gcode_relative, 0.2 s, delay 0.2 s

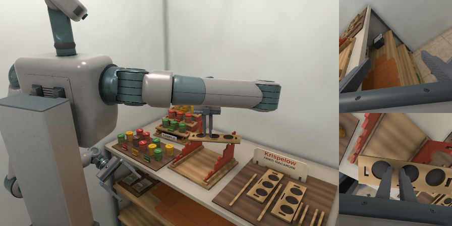R 477 -399 1084, -3 -6 -100, 10 -99 6, 17. L 209 -79 869, -15 -88 -44, -78 38 -50, 128. Base. Camera -537 -611 1629, 85 35 -38, 37 -93 -2

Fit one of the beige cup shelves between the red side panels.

T1 G91 G1 X26.3 Y3.7 Z-12.3 A0.8 B-0.4 C-6.7 S7.8
